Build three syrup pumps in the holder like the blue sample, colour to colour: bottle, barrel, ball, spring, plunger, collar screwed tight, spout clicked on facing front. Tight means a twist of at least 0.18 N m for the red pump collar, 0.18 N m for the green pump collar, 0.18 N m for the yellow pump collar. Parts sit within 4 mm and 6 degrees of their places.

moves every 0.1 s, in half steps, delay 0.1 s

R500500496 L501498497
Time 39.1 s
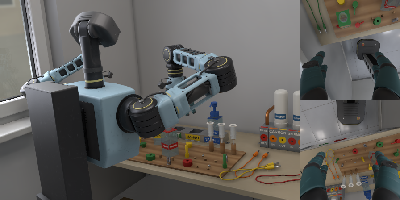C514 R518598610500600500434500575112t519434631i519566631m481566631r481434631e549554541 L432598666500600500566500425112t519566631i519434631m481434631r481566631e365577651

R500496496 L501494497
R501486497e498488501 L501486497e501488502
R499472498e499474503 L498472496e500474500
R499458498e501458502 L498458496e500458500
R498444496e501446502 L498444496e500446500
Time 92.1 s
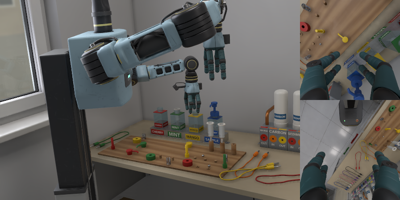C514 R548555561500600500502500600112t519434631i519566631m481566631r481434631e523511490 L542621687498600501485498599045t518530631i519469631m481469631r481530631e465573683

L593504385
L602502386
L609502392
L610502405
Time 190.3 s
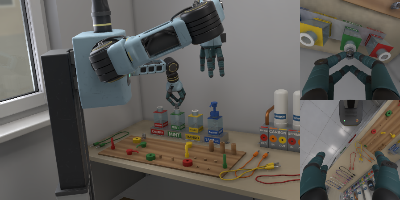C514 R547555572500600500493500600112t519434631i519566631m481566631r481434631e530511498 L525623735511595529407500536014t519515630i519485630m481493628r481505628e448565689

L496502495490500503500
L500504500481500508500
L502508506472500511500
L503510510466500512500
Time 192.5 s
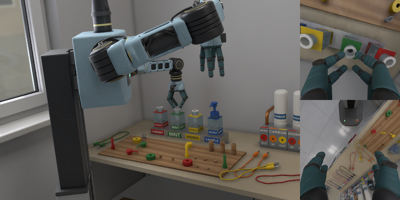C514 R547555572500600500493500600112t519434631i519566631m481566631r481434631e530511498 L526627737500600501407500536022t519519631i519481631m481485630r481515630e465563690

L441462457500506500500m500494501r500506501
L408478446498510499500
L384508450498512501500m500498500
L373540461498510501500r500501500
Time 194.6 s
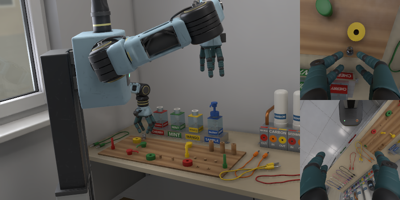C514 R547555572500600500493500600112t519434631i519566631m481566631r481434631e530511498 L480657728500600500414500550030t519523631i519477631m481477631r481523631e430573678

hold
hold
Lt500495500i500504500m500505500r500495500
hold
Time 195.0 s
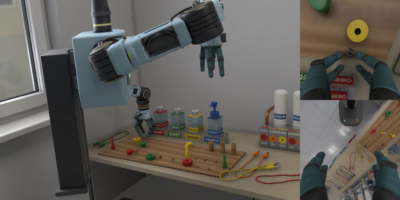C514 R547555572500600500493500600112t519434631i519566631m481566631r481434631e530511498 L480660728500600500414500550030t519523631i519477631m481477631r481523631e431574678

Lt500494500i500504500m500505500
Lt500494500i500504500m500505500r500495500
Lt500495500i500504500m500505500r500495500
Lt500494500i500504500m500505500
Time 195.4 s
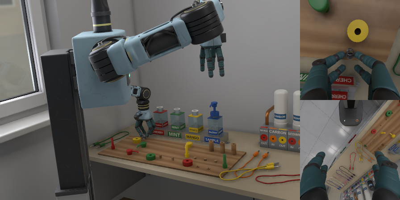C514 R547555572500600500493500600112t519434631i519566631m481566631r481434631e530511498 L480660728500600500414500550019t519517631i519481631m481482631r481518631e431574678

Lt500499500i500499500m500505500r500495500
Lm500505500r500495500
Lt500497499i500504499m500502499r500498499
Lt500493497i500510497m500506497r500495497
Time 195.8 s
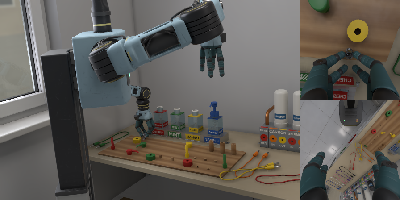C514 R547555572500600500493500600112t519434631i519566631m481566631r481434631e530511498 L480660728500600500414500550017t519514632i519481631m481488631r481513631e431574678

Lt500490496i500514495m500509495r500491495
Lt500490496i500515495m500510495r500490496
Lm500507497r500493497
Lr500495498
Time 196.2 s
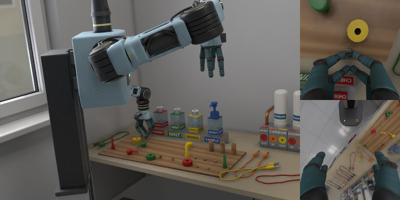C514 R547555572500600500493500600112t519434631i519566631m481566631r481434631e530511498 L480660728500600500414500550014t519512631i519482631m481494628r481507628e431574678

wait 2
L501466498
L506436494501498498500
L529408485505492496500
L555400475511488495500
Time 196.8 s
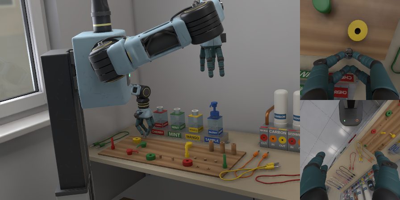C514 R547555572500600500493500600112t519434631i519566631m481566631r481434631e530511498 L481656728500600501413500550013t519512631i519482631m481494628r481506628e430573678

L580400467513486494500
L595406463513486494500
L603412462513484494500
L607418461513484494500
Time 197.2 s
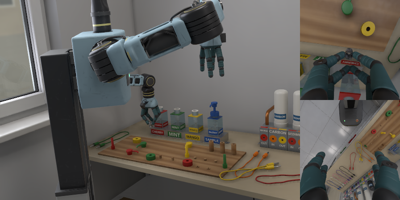C514 R547555572500600500493500600112t519434631i519566631m481566631r481434631e530511498 L491641724503600507410499544013t519512631i519482631m481494628r481506628e428570679

L610422464514484492500
L613426466514484492500
L618430468515484493500
L620434470513484494500
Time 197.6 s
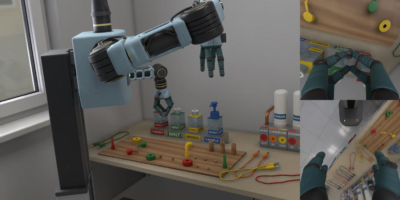C514 R547555572500600500493500600112t519434631i519566631m481566631r481434631e530511498 L509629719505599515407499536013t519512631i519482631m481494628r481506628e435569683

L625440477515486493500
L628450486515486493500
L625466504515484495500
L617484519513484496500
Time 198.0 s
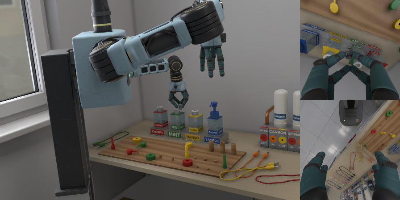C514 R547555572500600500493500600112t519434631i519566631m481566631r481434631e530511498 L530619715506597523404499528013t519512631i519482631m481494628r481506628e450566689

L587506526511488496500
L556524520
L526524511
L509516503
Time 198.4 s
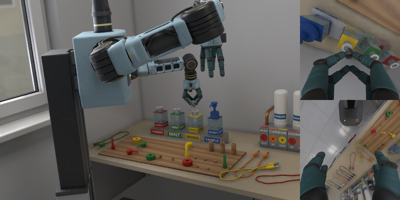C514 R548556572500600500493500600112t519434631i519566631m481566631r481434631e530511498 L545619719505595530402499520013t519512631i519482631m481494628r481506628e467567688

hold
hold
hold
hold
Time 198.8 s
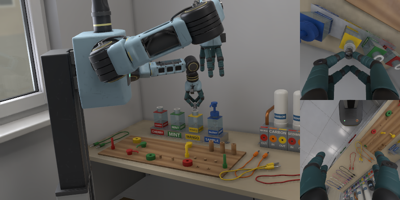C514 R547555572500600500493500600112t519434631i519566631m481566631r481434631e530511498 L547621719506595530402499520013t519512631i519482631m481494628r481506628e468568687

L496502499501500498500
L494504500
L494508500
L496508499
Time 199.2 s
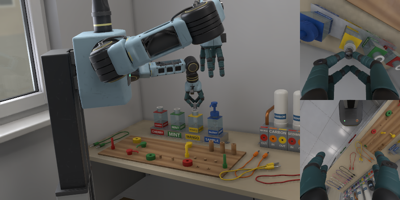C514 R547555572500600500493500600112t519434631i519566631m481566631r481434631e530511498 L547622720506595531402500520013t519512631i519482631m481494628r481506628e468568687

L496508495
L495504491498500501500
L498504492490500501500
L498504499480500504500t500492497i500515494
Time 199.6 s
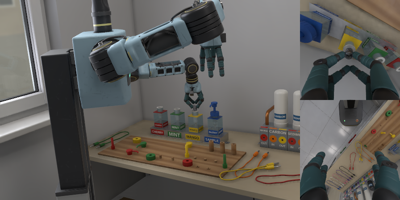C514 R547555572500600500493500600112t519434631i519566631m481566631r481434631e530511498 L546623719507595531402500520013t519512631i519482631m481494628r481506628e467568687

L500508506471500507500
L502510512464500507500
L502514514462500507500
L502516512464500507500
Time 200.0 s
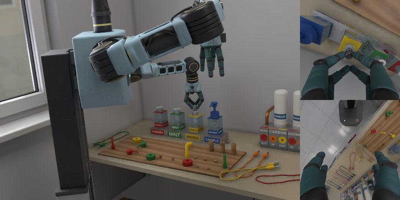C514 R547555572500600500493500600112t519434631i519566631m481566631r481434631e530511498 L546625720504598518402500520013t519512631i519483631m481494628r481506628e471568686

L500512506474500504500
hold
hold
hold
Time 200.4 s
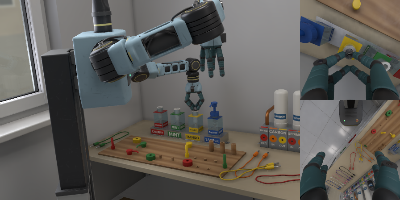C514 R547555572500600500493500600112t519434631i519566631m481566631r481434631e530511498 L547627722501600501402501520013t519512631i519483631m481494628r481506628e478567685

hold
hold
Lt500496499i500508498m500503499r500498499
Lt500499500i500499500m500499500r500500501
Lt500502500i500498500m500498500r500502500
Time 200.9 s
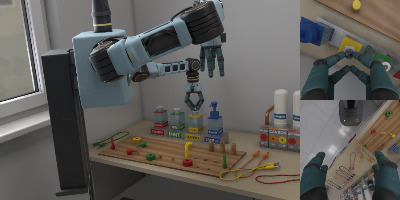C514 R547555572500600500493500600112t519434631i519566631m481566631r481434631e530511498 L547627722501600501402501520014t519513631i519482631m481494628r481507628e479567685

Lt500504500i500496500m500496500r500504500
Lt500505500i500496500m500496500r500505500
Lm500496500r500504500
Lt500503500i500501500m500493502r500506502
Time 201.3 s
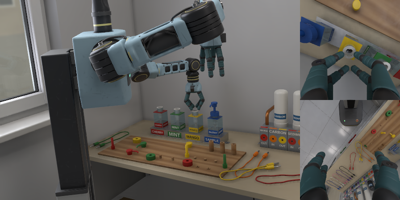C514 R547555572500600500493500600112t519434631i519566631m481566631r481434631e530511498 L547627722501600501402501520022t519517631i519478631m481490628r481511628e479567685

Li500503500m500493502r500506502
L492490486t500502500i500503500m500493502r500507502
L478474463i500501500m500495501
L464470429m500496501r500504501
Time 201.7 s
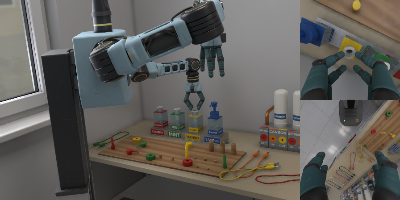C514 R547555572500600500493500600112t519434631i519566631m481566631r481434631e530511498 L546627721501600501402501520023t519519631i519480631m481483630r481517630e478567685

L452476398
L449494373
L449512361e431528492
L454528357
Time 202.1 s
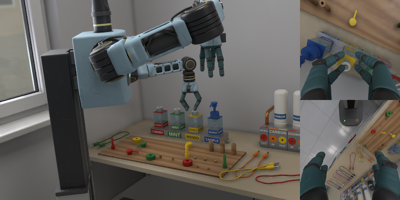C514 R547555572500600500493500600112t519434631i519566631m481566631r481434631e530511498 L540624705501600502402501520024t519520631i519480631m481480631r481520631e466569687

L458538356
L463546359
L466552360496500501500
L469560363
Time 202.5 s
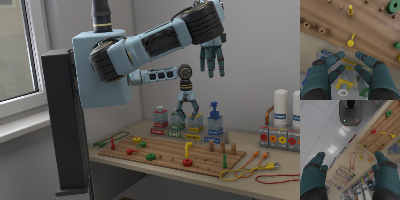C514 R547555572500600500493500600112t519434631i519566631m481566631r481434631e530511498 L534630683501600502402501520024t519520631i519480631m481480631r481520631e457574684

L472566366
L476564382498500501500
L482558407
L487544437
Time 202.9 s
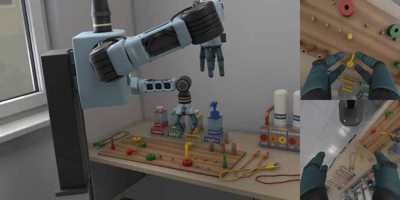C514 R547555572500600500493500600112t519434631i519566631m481566631r481434631e530511498 L530641663500600501402500520024t519520631i519480631m481480631r481520631e454581678

L492526467
L495512485
hold
hold
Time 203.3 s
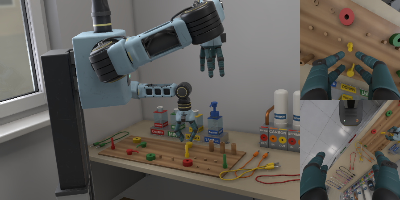C514 R547555572500600500493500600112t519434631i519566631m481566631r481434631e530511498 L529645657500600500402500520024t519520631i519480631m481480631r481520631e454584675

hold
L499518496
L498536494
L498544494
L499538496
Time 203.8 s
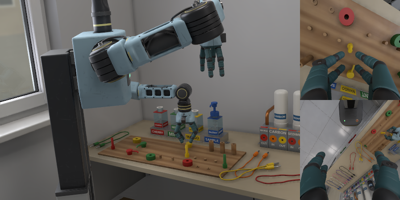C514 R547555572500600500493500600112t519434631i519566631m481566631r481434631e530511498 L529648657500600500402500520024t519520631i519480631m481480631r481520631e454585674

L497524497
hold
hold
L498500499t500494500i500505500m500505500r500495500
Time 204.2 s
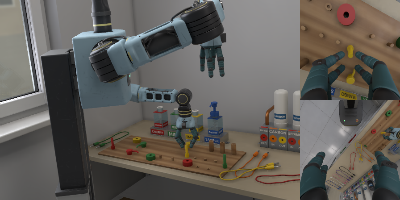C514 R547555572500600500493500600112t519434631i519566631m481566631r481434631e530511498 L529653657500600500402500520024t519520631i519480631m481480631r481520631e454586673

hold
Li500505500m500505500r500495500
Lt500494500i500505500m500505500r500495500
Lt500494500i500505500m500505500r500495500
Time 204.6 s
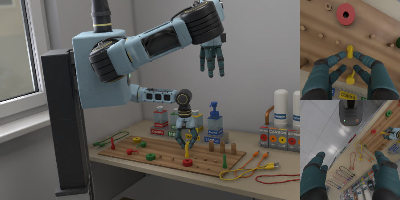C514 R547555572500600500493500600112t519434631i519566631m481566631r481434631e530511498 L529653657500600500402500520014t519515631i519484631m481484631r481516631e454586673

Lt500494500i500505500m500505500r500495500
Lt500500499i500501500m500505500r500495500
Lm500505500r500495500
Lm500505500r500495500
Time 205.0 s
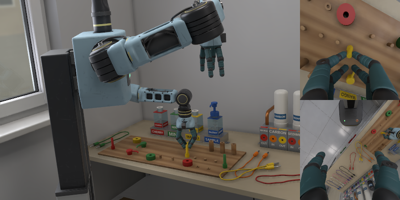C514 R547555572500600500493500600112t519434631i519566631m481566631r481434631e530511498 L529653657500600500402500520009t519511632i519486632m481490631r481510631e454586673

Lm500505500r500495500
Lt500496499i500507498m500504498r500496498
Lt500493497i500512495m500508495r500492495
Lt500490496i500515493m500511493r500489493
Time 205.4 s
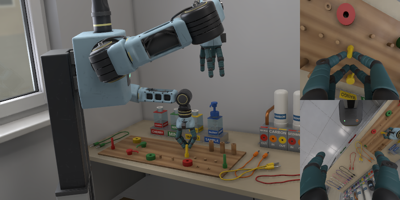C514 R547555572500600500493500600112t519434631i519566631m481566631r481434631e530511498 L529653657500600500402500520009t519512631i519486632m481493632r481507632e454586673

Li500514494
Lm500510495
Lr500490495
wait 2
L499464502502500499500
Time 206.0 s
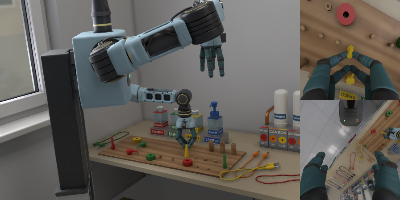C514 R547555572500600500493500600112t519434631i519566631m481566631r481434631e530511498 L529653657500600500402500520007t519511630i519488631m481494630r481506630e454586673

L502432512504500499500
L509404537508500498500
L518398566510500497500
L526400590513500496500
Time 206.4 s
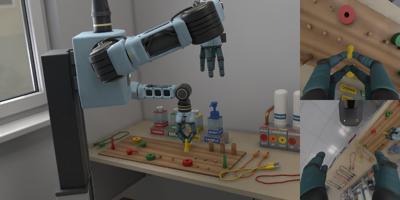C514 R547555572500600500493500600112t519434631i519566631m481566631r481434631e530511498 L529645659501600502402501520007t519511630i519488631m481494630r481506630e454584675

L530404606515500495500
L533410613515500493500
L534416617515500493500
L534422619515500493500
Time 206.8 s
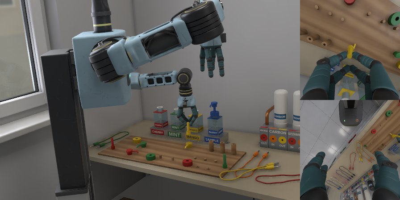C514 R547555572500600500493500600112t519434631i519566631m481566631r481434631e530511498 L534630675504600509402502520007t519511630i519488631m481494630r481506630e456577682

L533426622515500495500
L534430624517500495500
L534434626517500493500
L535446627517502493500
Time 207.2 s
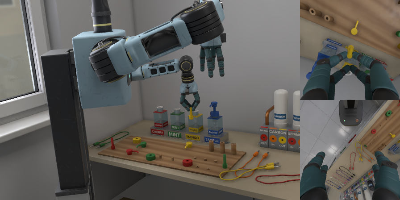C514 R547555572500600500493500600112t519434631i519566631m481566631r481434631e530511498 L540618695507598516402503520007t519511630i519488631m481494630r481506630e460570687

L534462624515502493500
L527494594513500496500
L516520560510500497500
L506528527
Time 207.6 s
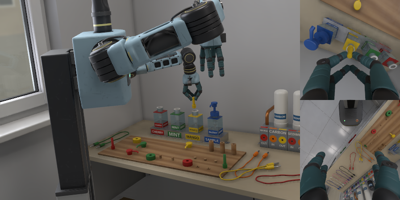C514 R547555572500600500493500600112t519434631i519566631m481566631r481434631e530511498 L546611715510597524402505521007t519511630i519488631m481494630r481506630e464565689

hold
L498508499
hold
hold
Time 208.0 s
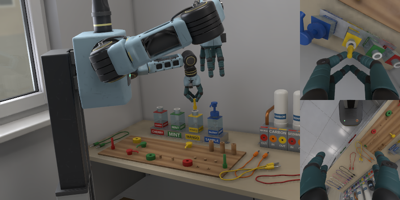C514 R547555572500600500493500600112t519434631i519566631m481566631r481434631e530511498 L547615718510596526402505521007t519511630i519488631m481494630r481506630e466566689

hold
L498502499
L498504499502500499500
L498508499
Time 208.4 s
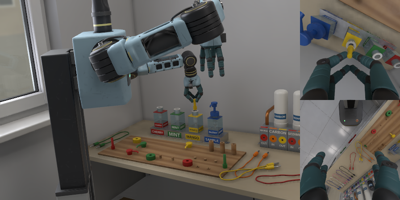C514 R547555572500600500493500600112t519434631i519566631m481566631r481434631e530511498 L547615718511596526402505522007t519511630i519488631m481494630r481506630e465566689

L497510497
L496508495
L496504493498500499500
L498502501484500503500
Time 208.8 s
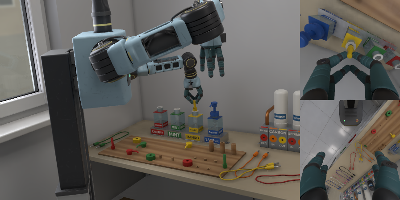C514 R547555572500600500493500600112t519434631i519566631m481566631r481434631e530511498 L547617718511596527402505522007t519511630i519488631m481494630r481506630e465566689

L501502510470500505500
L502504520461500508500
L503506522457500509500
L503508518464500507500
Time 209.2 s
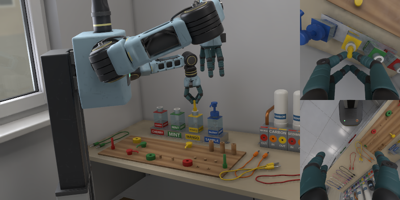C514 R547555572500600500493500600112t519434631i519566631m481566631r481434631e530511498 L547618720508599511402505521007t519511630i519488631m481494630r481506630e469566688

L502508512474500504500
L500508506486500502500
hold
hold
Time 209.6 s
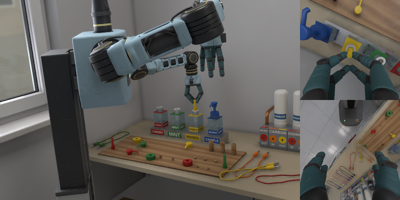C514 R547555572500600500493500600112t519434631i519566631m481566631r481434631e530511498 L547619722505600496402506520006t519511630i519488631m481494630r481506630e477565687

hold
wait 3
Lt500496499i500507498m500505498r500495498
Lt499500500i500499500m500499500r500499500
Lt500502500i500498500m500498500r500502500
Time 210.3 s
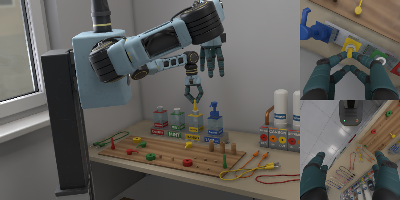C514 R547555572500600500493500600112t519434631i519566631m481566631r481434631e530511498 L547619722505600496402506520007t519511630i519487631m481494630r481506630e478565686

Lt500504500i500496500m500496500r500504500
Lt500509500i500492499m500490500r500511500
Lt500507501i500494500m500489501r500511501
Lr500510501
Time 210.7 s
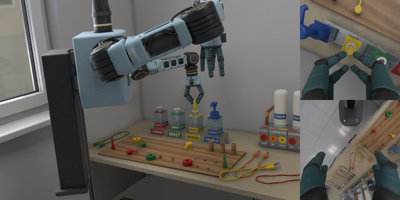C514 R547555572500600500493500600112t519434631i519566631m481566631r481434631e530511498 L548620722505600496402506520018t518517630i519482631m481488630r481512630e478565686

L497496497500500500500
L498486499503500503500t500501500m500497500
L498466499507500508500
L499456496509500510500
